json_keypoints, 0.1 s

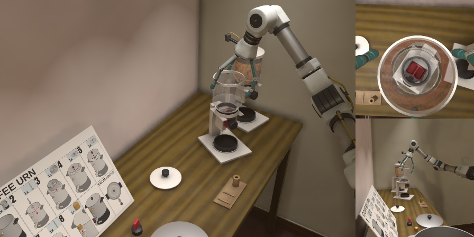R 453 -780 312, 30 -14 -94, -79 -59 -17, 147, tips 0 -79 199, 71 41 200, -68 40 199. Base. Camera 513 465 986, 9 -82 -56, -99 -11 -1
{"arm": {"points": [416.5, -763.6, 424.7, 518.9, -731.3, 325.4, 386.5, -829.4, 297.6], "thumb": [0.0, -79.2, 199.4], "index": [70.7, 41.1, 199.7], "middle": [-68.2, 39.5, 199.5]}, "base": [0.0, 0.0, 0.000]}

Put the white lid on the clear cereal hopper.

{"arm": {"points": [416.8, -763.1, 439.0, 519.0, -731.1, 339.6, 387.0, -828.8, 312.0], "thumb": [0.0, -79.5, 199.4], "index": [69.0, 40.0, 199.9], "middle": [-68.6, 39.5, 199.4]}, "base": [0.1, 0.0, 0.000]}
